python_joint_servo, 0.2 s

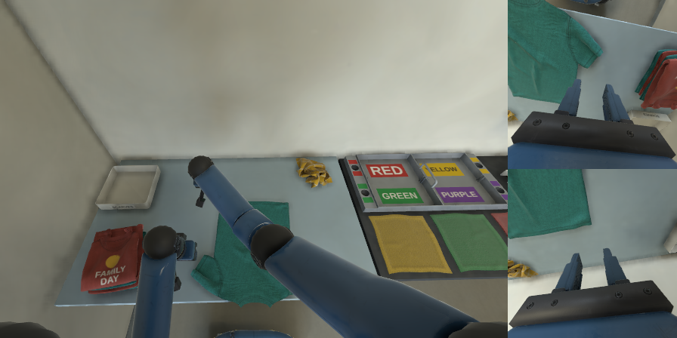R joints -38 45 46 -14 -74 40, 633 157 233, 37 1 -93, -1 100 0, 39. L joints -1 -16 131 0 -103 1, 368 212 232, 21 0 -98, -1 100 0, 40. Torso joints 822. Base. Head 0 50. Camera 108 0 963, 64 0 -77, 0 -100 0
right.servo_j([-0.670, 0.777, 0.811, -0.238, -1.289, 0.692])
right.gripper.move(0.039)
left.servo_j([-0.016, -0.274, 2.291, -0.004, -1.804, 0.021])
left.gripper.move(0.040)
torso.move(0.822)
base.move(0.000, 0.000, 0.000)
head.move(0.000, 0.871)

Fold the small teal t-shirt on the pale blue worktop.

right.servo_j([-0.673, 0.768, 0.831, -0.240, -1.299, 0.693])
left.servo_j([-0.014, -0.281, 2.299, -0.003, -1.802, 0.019])
base.move(0.023, -0.008, -0.007)
head.move(0.000, 0.873)
